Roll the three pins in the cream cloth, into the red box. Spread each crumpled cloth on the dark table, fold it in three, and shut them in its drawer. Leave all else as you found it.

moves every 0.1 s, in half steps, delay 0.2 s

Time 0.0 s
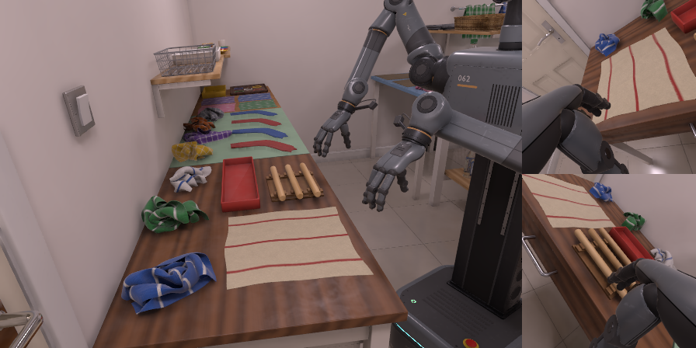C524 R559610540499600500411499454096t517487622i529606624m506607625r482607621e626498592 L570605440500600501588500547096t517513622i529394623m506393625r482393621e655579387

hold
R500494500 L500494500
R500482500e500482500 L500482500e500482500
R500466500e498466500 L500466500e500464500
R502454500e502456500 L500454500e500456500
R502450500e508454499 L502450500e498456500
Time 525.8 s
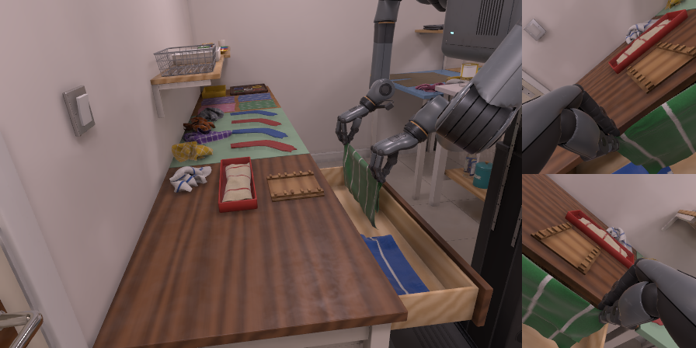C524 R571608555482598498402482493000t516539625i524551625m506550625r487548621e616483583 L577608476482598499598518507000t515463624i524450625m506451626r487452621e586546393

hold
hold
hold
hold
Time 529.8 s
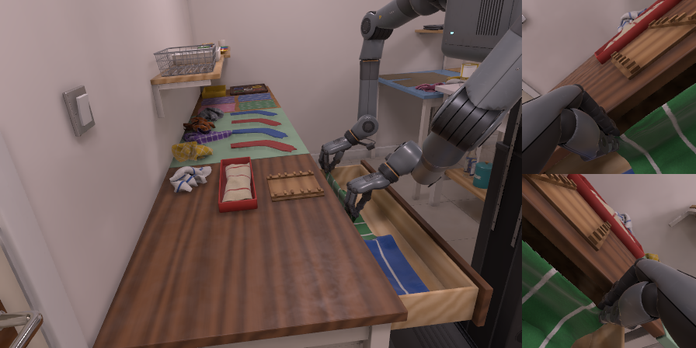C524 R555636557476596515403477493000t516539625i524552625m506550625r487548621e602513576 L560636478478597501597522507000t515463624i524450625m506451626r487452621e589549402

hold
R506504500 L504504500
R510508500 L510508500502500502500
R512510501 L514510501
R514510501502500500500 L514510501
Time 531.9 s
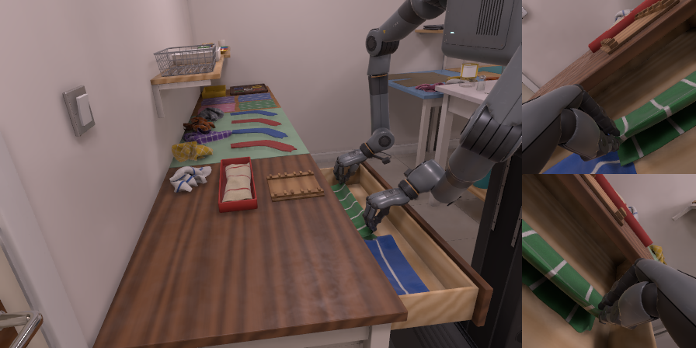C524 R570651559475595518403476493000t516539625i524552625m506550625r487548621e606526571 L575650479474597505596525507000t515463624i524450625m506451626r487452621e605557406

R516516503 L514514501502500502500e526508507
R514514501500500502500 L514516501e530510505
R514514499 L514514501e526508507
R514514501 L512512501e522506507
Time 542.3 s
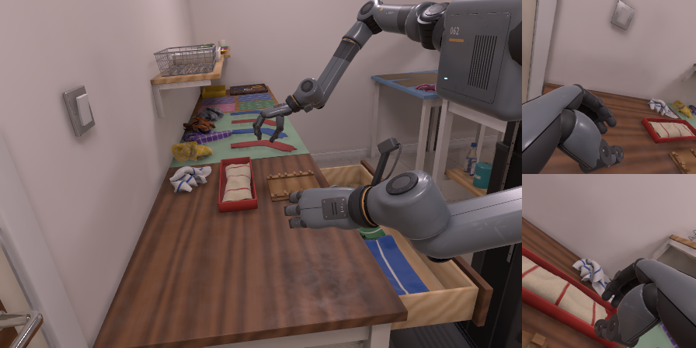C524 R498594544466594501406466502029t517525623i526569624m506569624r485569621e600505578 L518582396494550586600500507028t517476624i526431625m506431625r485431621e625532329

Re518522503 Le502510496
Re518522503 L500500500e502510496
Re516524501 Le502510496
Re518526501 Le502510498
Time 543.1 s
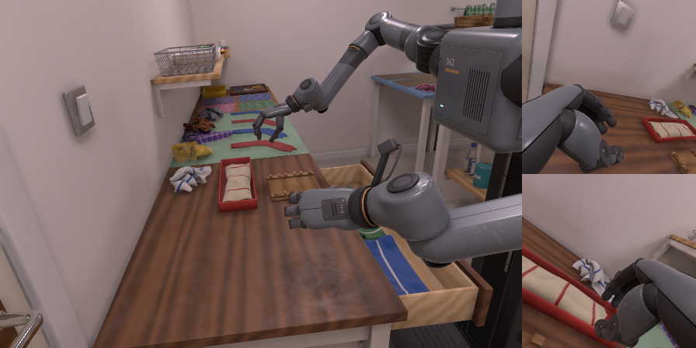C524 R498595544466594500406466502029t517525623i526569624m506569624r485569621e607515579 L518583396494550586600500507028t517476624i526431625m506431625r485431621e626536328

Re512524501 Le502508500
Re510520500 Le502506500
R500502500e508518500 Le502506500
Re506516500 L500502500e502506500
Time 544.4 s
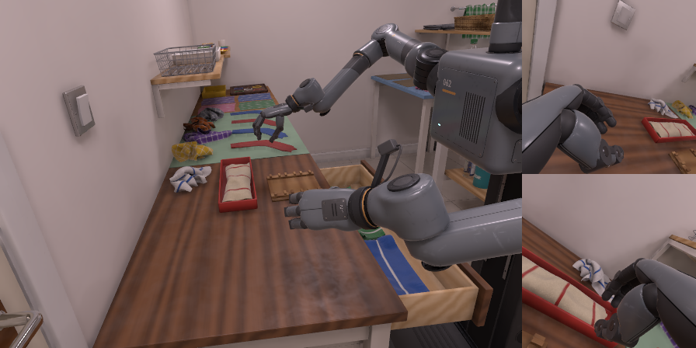C524 R498595544466594500406466502029t517525623i526569624m506569624r485569621e613525579 L518583396494550586600500507028t517476624i526431625m506431625r485431621e627540328

R440506489502500504500
R436506489502500506500
R434508489500500506500
R432510491500500504500
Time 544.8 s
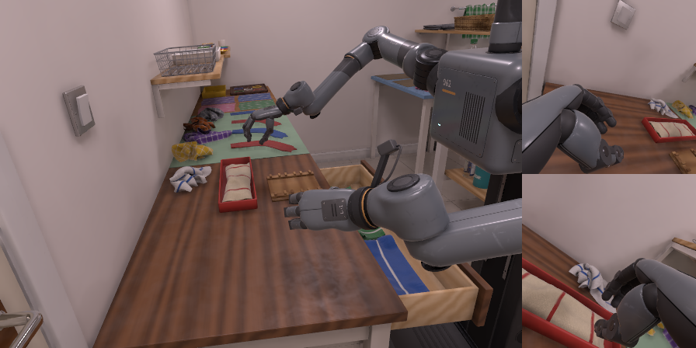C524 R487595542464593501407464502029t517525623i526569624m506569624r485569621e603527578 L518583396494550586600500507028t517476624i526431625m506431625r485431621e627540328

R430514491500500504500e443516475
R432514491500500504500e441518471
R434514491500500504500e445524472
R434518491500500504500e447528470
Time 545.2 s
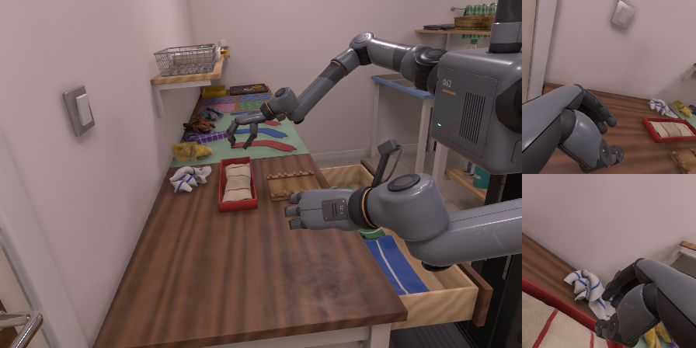C524 R472598540461592501408461502029t517525623i526569624m506569624r485569621e590531573 L518583396494550586600500507028t517476624i526431625m506431625r485431621e627540328

R438526491
R442530493502500502500
R448532496
R456532496500500502500
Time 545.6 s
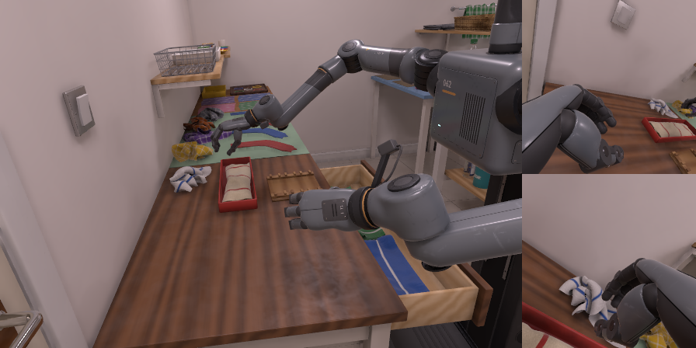C524 R458602538459591500409459501029t517525623i526569624m506569624r485569621e579536566 L518583396494550586600500507028t517476624i526431625m506431625r485431621e627540328

R464528496
R480516497500500502500
hold
hold
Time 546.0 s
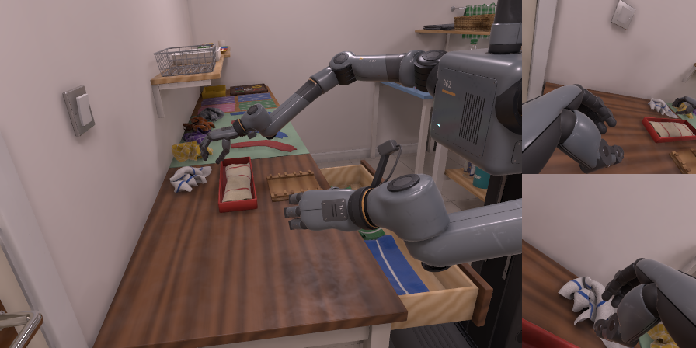C524 R448609537458591500409458501029t517525623i526569624m506569624r485569621e571545560 L518583396494550586600500507028t517476624i526431625m506431625r485431621e627540328

hold
hold
hold
R492504500506494500500i500501500r500499500
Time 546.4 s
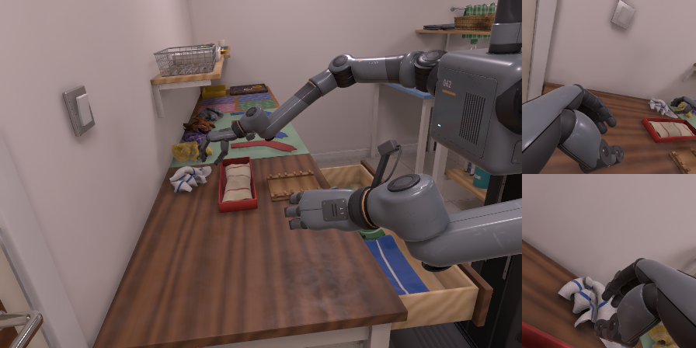C524 R447609537458591501409458501029t517525623i526569624m506569624r485569621e571546559 L518583396494550586600500507028t517476624i526431625m506431625r485431621e627540328

R484506499512490501500t500507499i500497500m500498500
R482512497514486499500t500501500i500499500
R480514497516484499500t500505500i500498500
R480518497518484499500t501512497i499493499m500496499
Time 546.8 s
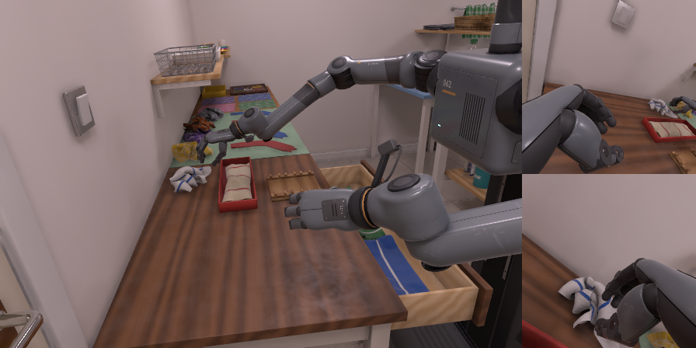C524 R445610537457590503410458496027t517526623i526569624m506569624r486568621e569547558 L518583397494550586600500507028t517476624i526431625m506431625r485431621e627540328

R482518497518484501500t500498500i500499500m500500501
R482520497516484501500t500494501m500501500
R484522499514486501500
R484522497514488503500
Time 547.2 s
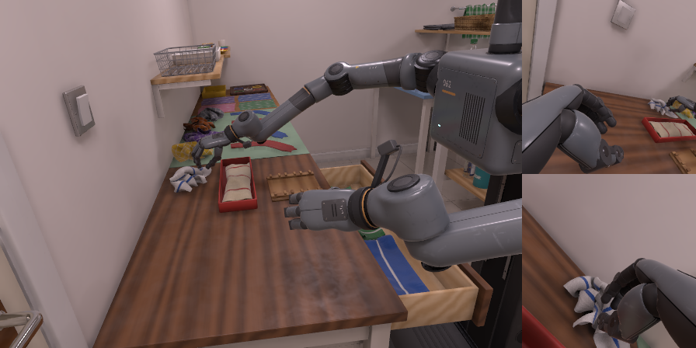C524 R441613536457590510411460480015t517534622i525564624m506566624r486568621e566551553 L518583396494550586600500507028t517476624i526431625m506431625r485431621e627540328

R488524495514488503500
R490522496512490503500
R492518498508494502500
R498512498504496502500
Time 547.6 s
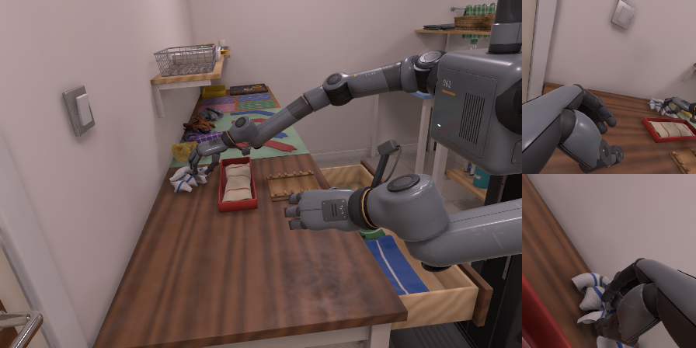C524 R437619536455588515414462465025t517526623i525567624m506568624r486568621e564559548 L518583396494550586600500507028t517476624i526431625m506431625r485431621e627540328

R500504500
hold
hold
hold
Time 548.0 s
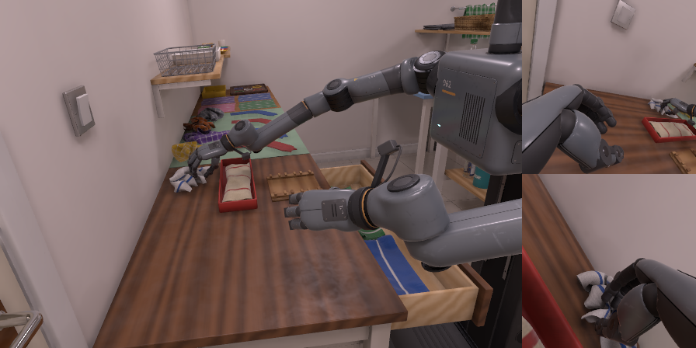C524 R437621536454587517416462462025t517526623i525567624m506568624r486568621e563564545 L518583396494550586600500507028t517476624i526431625m506431625r485431621e627540328

R500502498502498500500
R502506498502496498500
R504508498502494498500
R504508498502494500500
R504512498502494500500
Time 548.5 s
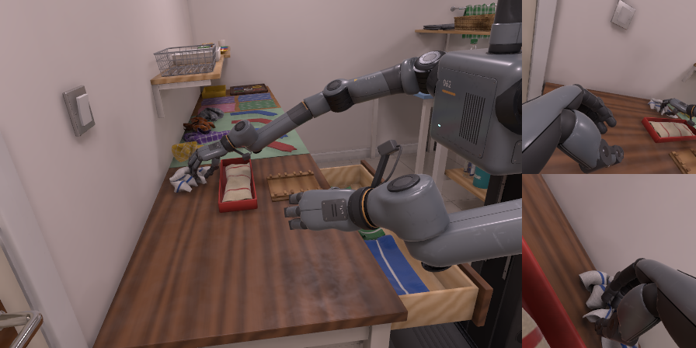C524 R437622535454587517416463460025t517526623i525567624m506568624r486568621e563564545 L518583396494550586600500507028t517476624i526431625m506431625r485431621e627540328

R504512498502492498500
R504510496502492498500
R504510496504492498500
R504510496
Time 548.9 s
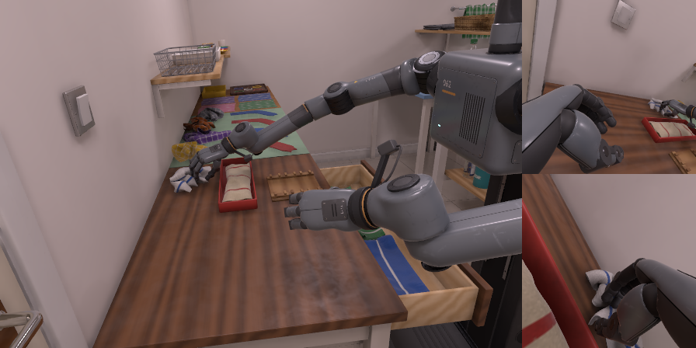C524 R438624535453587516418464456025t517526623i525567624m506568624r486568621e564566544 L518583396494550586600500507028t517476624i526431625m506431625r485431621e627540328

R504508498502494500500
hold
hold
R500502500
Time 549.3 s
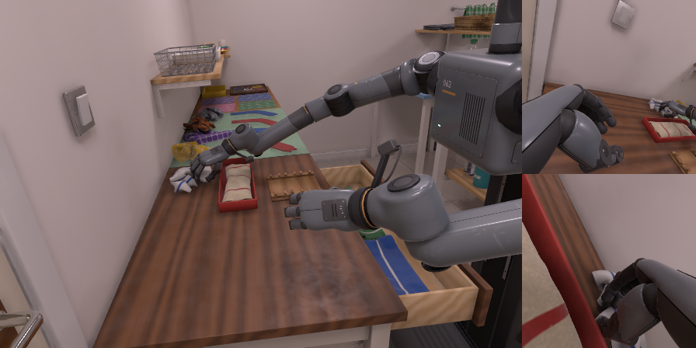C524 R439626534453587515420466450024t517527623i525567624m506568624r486568621e564568544 L518583396494550586600500507028t517476624i526431625m506431625r485431621e627540328

hold
Rt500501500m500499500r500498500
Rt500504500i500496500m500496500r501494500
R498502500
Rt500504500i500496500m500496500r501494500
Rt500503500i500496500m500496500r501494500
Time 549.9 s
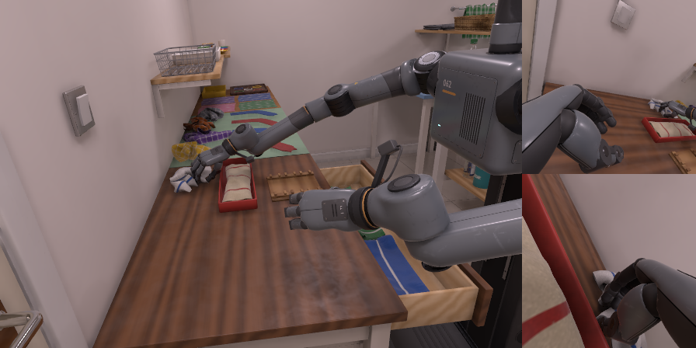C524 R439626534453587515420466450020t517529623i525565624m506565624r486564621e564568544 L518583396494550586600500507028t517476624i526431625m506431625r485431621e627540328

Rt500503500i500496500m500496500r501494500
Rt500503500i500496500m500495500r501494499
Rt500503500i500496500m500495500r501494499
Rt500504500i500496500m500495500r501494500
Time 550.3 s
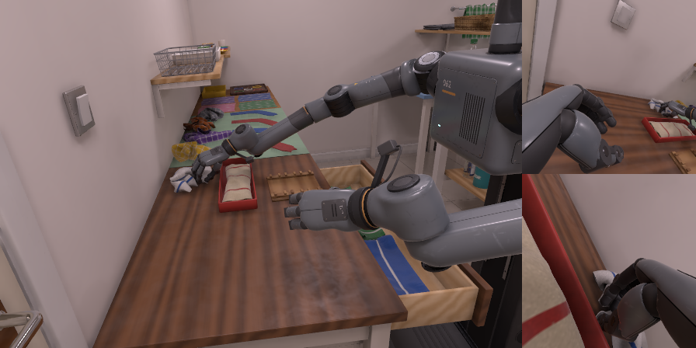C524 R438626534453587515420466450011t517533623i525560624m506561624r487557621e564568543 L518583396494550586600500507028t517476624i526431625m506431625r485431621e627540328

Rt500504500i500496500m500495500
Rt500504500i500495500m500495500r500495500
Rt500504500i500495500m500495500
Rt500504500i499495500m500495500
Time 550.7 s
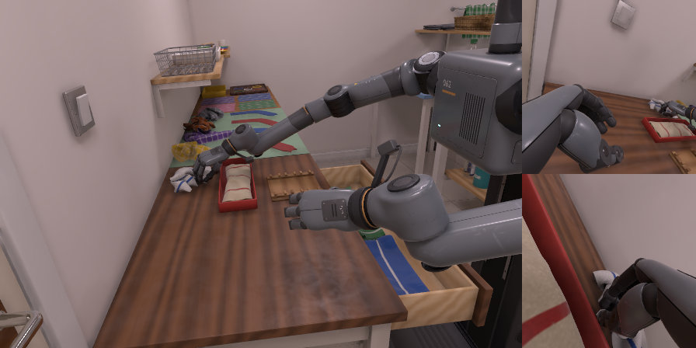C524 R438626534453587515420466450001t517537623i524555625m506554625r487550621e564568543 L518583396494550586600500507028t517476624i526431625m506431625r485431621e627540328

Rt500506500i499494499m500494500
Rm500495499
Rt501513496i499491497m500495497
Rt503525490i499486494m500491495
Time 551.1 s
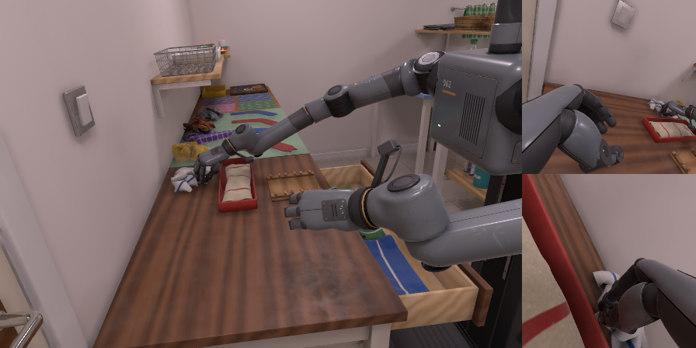C524 R438626534453587515420466450000t516537625i524552625m506551626r487547621e564568543 L518583396494550586600500507028t517476624i526431625m506431625r485431621e627540328

Rt505534484i499482491m500488494
Rm500488494
hold
Ri499487494
R500502500
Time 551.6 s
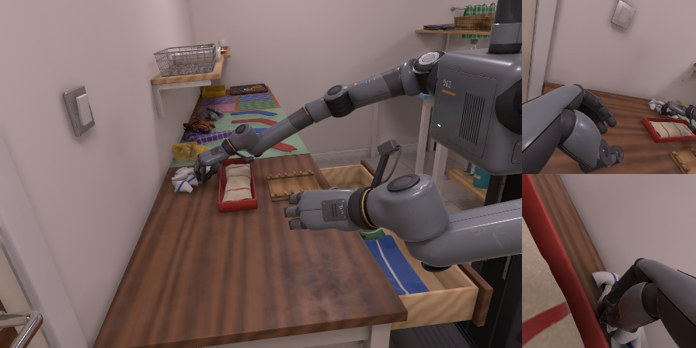C524 R438626534453587515420466450000t514540624i523545623m506551626r487547621e564568543 L518583396494550586600500507028t517476624i526431625m506431625r485431621e627540328

Ri499486493
hold
R500500500
hold
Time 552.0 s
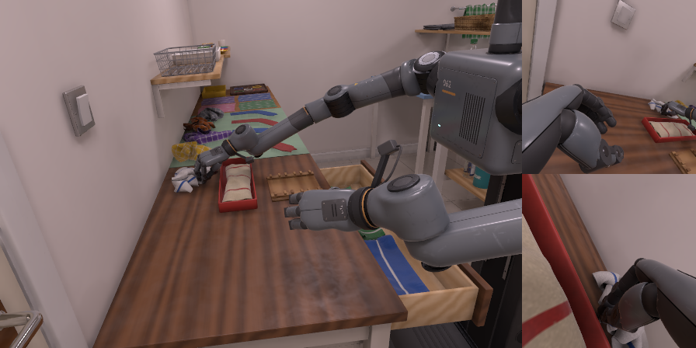C524 R438627534453587515420466450000t514540624i523545623m506551626r487547621e564569543 L518583396494550586600500507028t517476624i526431625m506431625r485431621e627540328

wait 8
R500492500498502500500
R500484502496504498500
R498478502494504498500
R498476502492504500500
R498474500492506500500
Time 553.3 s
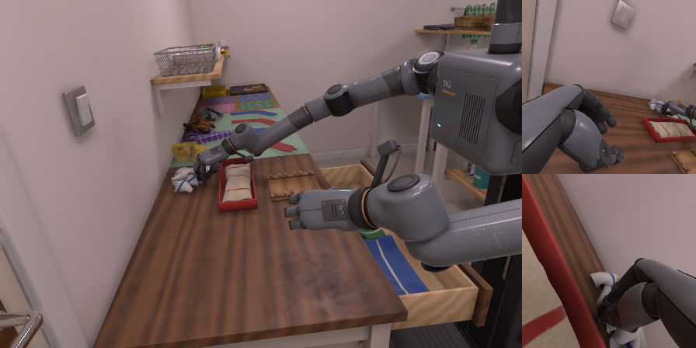C524 R438626534453587515420465451000t514540624i523545623m506551626r487547621e564567544 L518583396494550586600500507028t517476624i526431625m506431625r485431621e627540328

R500474502492506500500
R500472502492506500500
R498474500492506500500
R498478502494504500500
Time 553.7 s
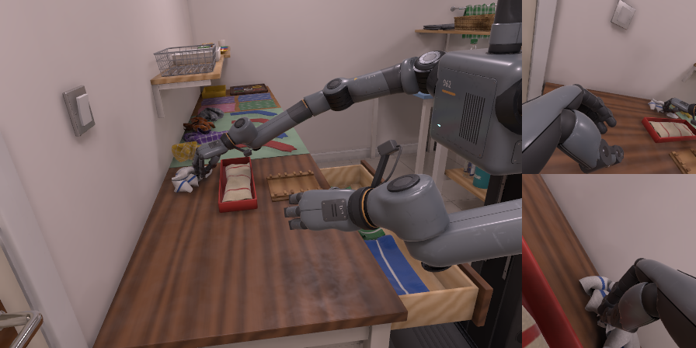C524 R438620534455588511418463457000t514540624i523545623m506551626r487547621e564563546 L518583396494550586600500507028t517476624i526431625m506431625r485431621e627540328

R500482500496504500500
R500490500
hold
hold
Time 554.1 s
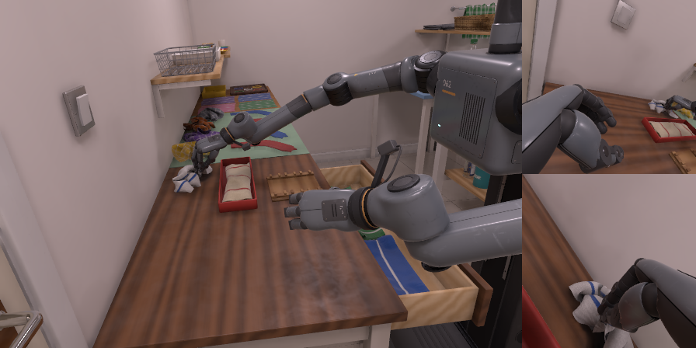C524 R438615534455589509416461462000t514540624i523545623m506551626r487547621e564559548 L518583396494550586600500507028t517476624i526431625m506431625r485431621e627540328

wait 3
R500498500
hold
Re500490502
hold
R502500500500500500500e500488504
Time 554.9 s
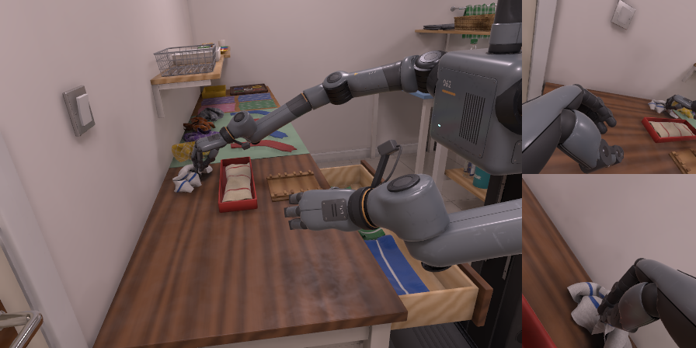C524 R438614534455589509416461462000t514541624i523545623m506551626r487547621e564558548 L518583396494550586600500507028t517476624i526431625m506431625r485431621e627540328

Re500490504
R500500500
hold
hold
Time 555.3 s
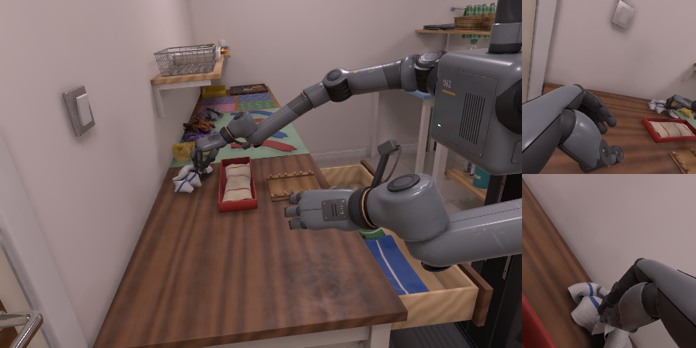C524 R438615534455589508416461462000t514541624i523545623m506551626r487547621e564556549 L518583396494550586600500507028t517476624i526431625m506431625r485431621e627540328

hold
R500498500
hold
Re504498502
Re510518510
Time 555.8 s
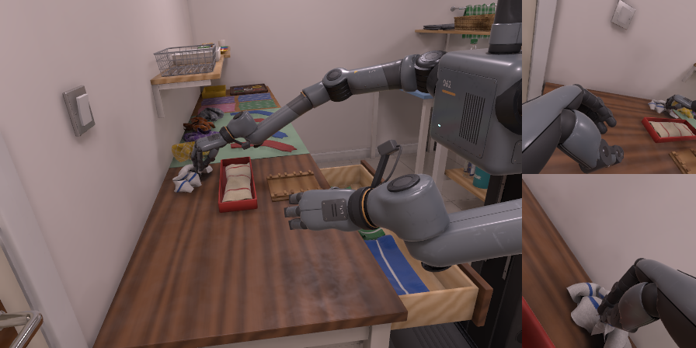C524 R438614534455589509416461462000t514541624i523545623m506551626r487547621e563556549 L518583396494550586600500507028t517476624i526431625m506431625r485431621e627540328

Re512528509
R500498502e516540509
Re518552509
Re522566507
Re524582503
Re526598499
Re530614493
R500498502e530614493
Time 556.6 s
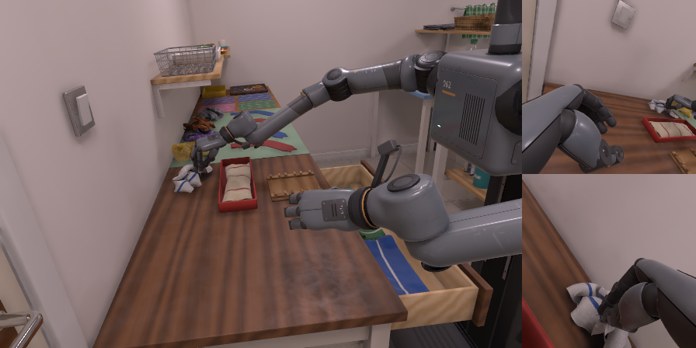C524 R438614534455589509416461462000t514541624i523545623m506551626r487547621e564555549 L518583396494550586600500507028t517476624i526431625m506431625r485431621e627540328

R498490502498502502500e504498504
R498474504496504502500e528588507
R498460506496506500500e533630487
R505456512494504494500
R511446527490504492500
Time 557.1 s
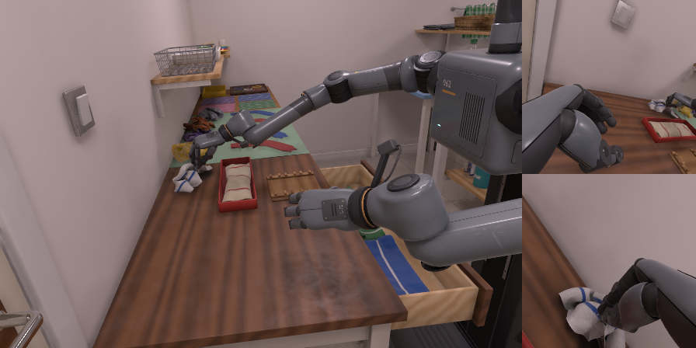C524 R436611533452588509416458465000t514541624i523545623m506551626r487547621e564558549 L518583397494550586600500507028t517476624i526431625m506431625r485431621e627540328

R511440529490504496500
R501438514494506502500
R494440502494506502500
R492440500494506502500
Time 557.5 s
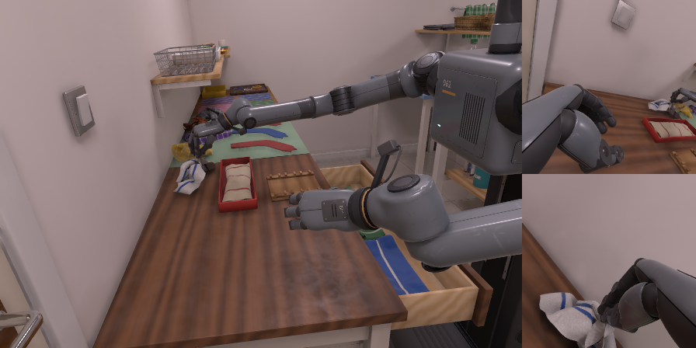C524 R437601535456590505414459470000t514541624i523545623m506551626r487547621e568570549 L518583397494550586600500507028t517476624i526431625m506431625r485431621e627540328

R494440500494506502500
R498438502494506502500
R498436502492506504500
R498436502494504504500
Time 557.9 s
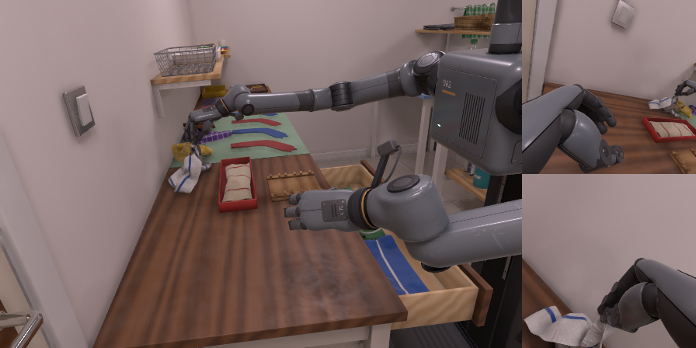C524 R436588535455589502413457476000t514541624i523545623m506551626r487547621e567566550 L518583396494550586600500507028t517476624i526431625m506431625r485431621e627540328

R498436500494502502500
R498434500494502502500
R500432500494502504500
R500426500494500506500
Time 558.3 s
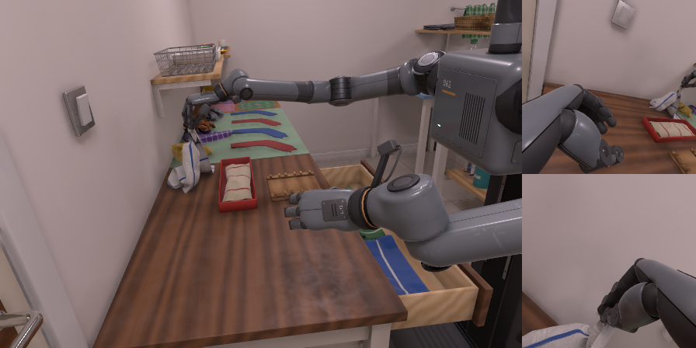C524 R435574535453588499413454480000t514541624i523546623m506551626r487547621e566562550 L518583396494550586600500507028t517476624i526431625m506431625r485431621e627540328

R502422500496500506500
R502414498496500506500e498464504
R502414494494500506500
R500410494494502508500
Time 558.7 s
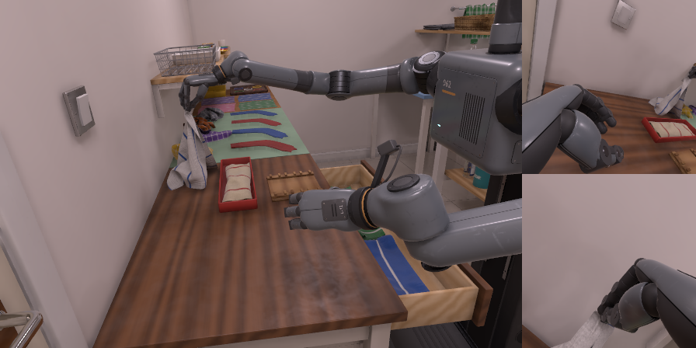C524 R435560535450587496415450482000t514541624i523546623m506551626r487547621e565557551 L518583396494550586600500507028t517476624i526431625m506431625r485431621e627540328

R500410494496502508500
R502412492496500508500
R502416490496500508500
R503422488496500508500
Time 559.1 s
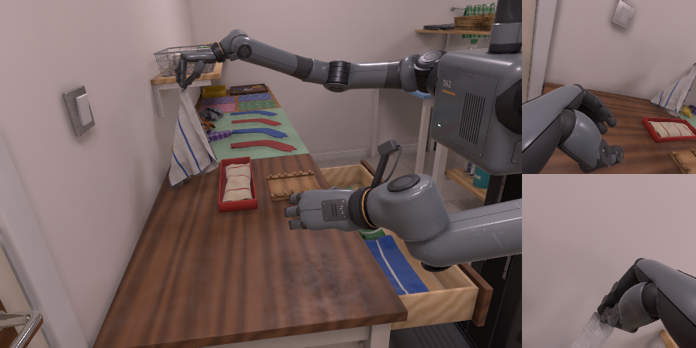C524 R435538534445583493418445485000t514541624i523546623m506551626r487547621e564549550 L518583396494550586600500507028t517476624i526431625m506431625r485431621e627540328

R503430486498500508500
R505442486498500506500
R505454486498502506500
R503466482498500506500
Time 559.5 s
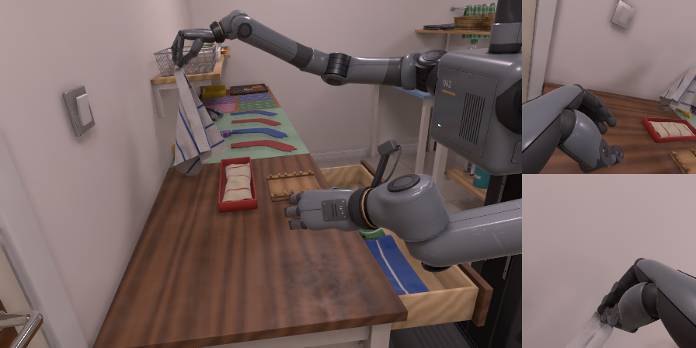C524 R436522531441580490421440486000t514541624i523545623m506551626r487547621e562543547 L518583396494550586600500507028t517476624i526431625m506431625r485431621e627540328

R503474472
R506478458500498504500
R509480442500498504500
R511482432498498504500e496498494
